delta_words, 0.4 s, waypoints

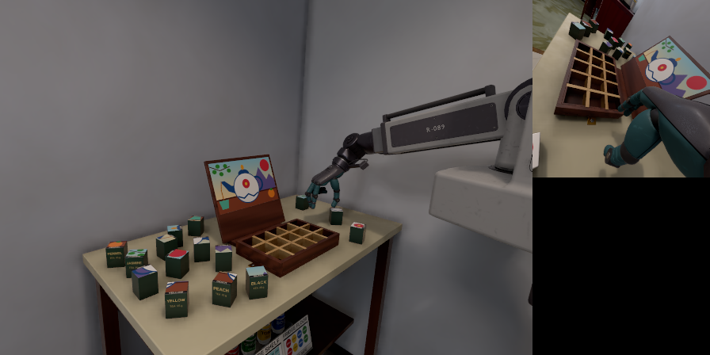R 206 302 956, -1 100 -1, -97 -1 -23, 65, tips 15 8 122, 24 87 123, 7 88 123, -9 31 79, -19 32 71. Base. Camera 390, 1 22 98, 100 -4 0

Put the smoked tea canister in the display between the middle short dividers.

R right 64 down 7 away 78 cw 15t500499500i500500500m500500500r500500500l501500500 B500500500
